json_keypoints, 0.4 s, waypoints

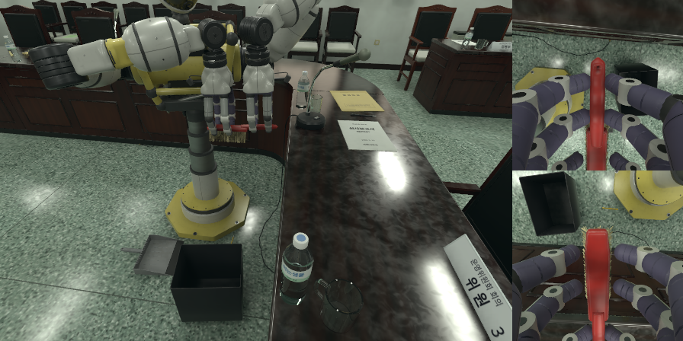R 432 156 871, 1 4 -100, -98 18 0, 48, tips 29 -37 234, 29 37 234, -29 37 234, -29 -36 234. L 460 309 882, 1 7 -100, 98 -18 0, 16, tips 30 20 234, 29 -21 234, -29 -21 234, -29 20 234. Camera 1411 183 1359, -80 9 -59, 11 99 1
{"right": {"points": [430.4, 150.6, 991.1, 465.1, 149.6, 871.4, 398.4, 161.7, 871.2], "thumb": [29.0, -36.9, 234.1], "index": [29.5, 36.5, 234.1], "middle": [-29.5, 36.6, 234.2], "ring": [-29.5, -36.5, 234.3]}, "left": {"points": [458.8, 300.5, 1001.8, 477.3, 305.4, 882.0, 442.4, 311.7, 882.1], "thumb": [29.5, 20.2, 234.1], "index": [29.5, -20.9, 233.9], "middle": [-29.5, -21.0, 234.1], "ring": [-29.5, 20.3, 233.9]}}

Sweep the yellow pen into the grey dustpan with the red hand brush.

{"right": {"points": [429.9, 149.5, 991.1, 464.3, 149.4, 871.4, 399.0, 161.3, 871.0], "thumb": [29.1, -35.0, 234.2], "index": [29.5, 34.7, 234.1], "middle": [-29.5, 34.8, 234.2], "ring": [-29.5, -34.7, 234.4]}, "left": {"points": [458.9, 301.5, 1002.6, 470.5, 306.5, 882.8, 449.3, 310.4, 882.9], "thumb": [29.5, 1.3, 226.2], "index": [30.5, 7.0, 221.0], "middle": [-28.5, 5.8, 223.0], "ring": [-28.5, -7.7, 221.0]}}
